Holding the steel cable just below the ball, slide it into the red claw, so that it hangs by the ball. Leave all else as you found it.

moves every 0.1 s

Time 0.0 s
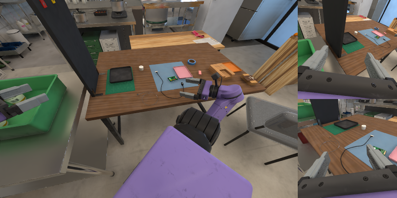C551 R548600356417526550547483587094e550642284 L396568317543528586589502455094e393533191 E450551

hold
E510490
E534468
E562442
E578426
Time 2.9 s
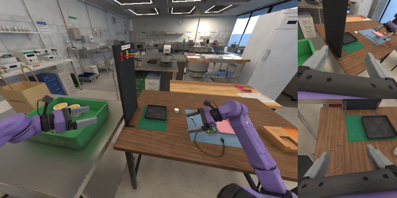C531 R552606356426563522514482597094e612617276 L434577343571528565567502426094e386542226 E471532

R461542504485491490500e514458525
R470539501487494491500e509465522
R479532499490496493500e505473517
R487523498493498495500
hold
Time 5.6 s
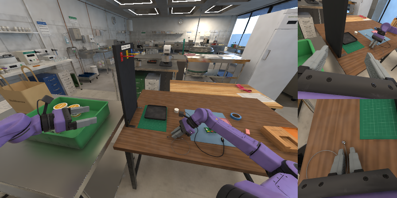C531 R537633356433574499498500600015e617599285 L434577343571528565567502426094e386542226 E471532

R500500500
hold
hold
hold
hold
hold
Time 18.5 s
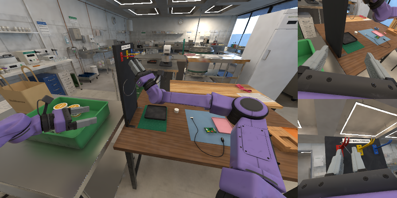C531 R479526385442434547563500578024e585557321 L434577343571528565567502426094e386542226 E471532

R510500493
R519499486
R528499481
R536499476
R543500474
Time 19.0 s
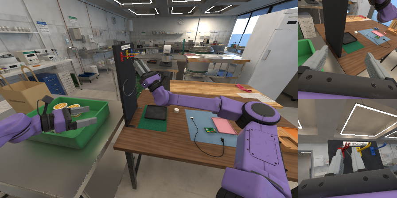C531 R487526380442434548563500577024e594561316 L434577343571528565567502426094e386542226 E471532

R547499473
R548499474
R544499477
R537500481
R525500488
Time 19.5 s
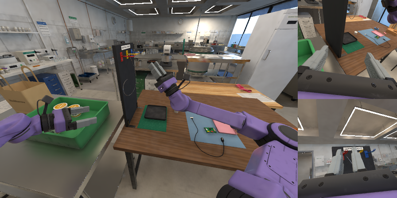C531 R505526370442434548563501577024e610575304 L434577343571528565567502426094e386542226 E471532

hold
hold
hold
hold
hold
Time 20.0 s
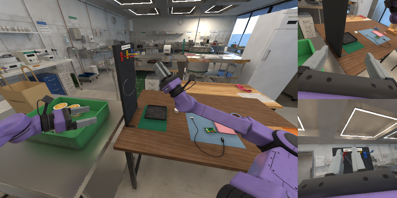C531 R509526368442434547563500578024e612579301 L434577343571528565567502426094e386542226 E471532

hold
hold
hold
hold
hold
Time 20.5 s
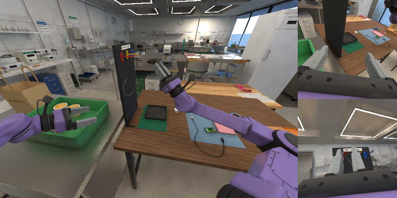C531 R509526368442434547563500578024e612579301 L434577343571528565567502426094e386542226 E471532

done
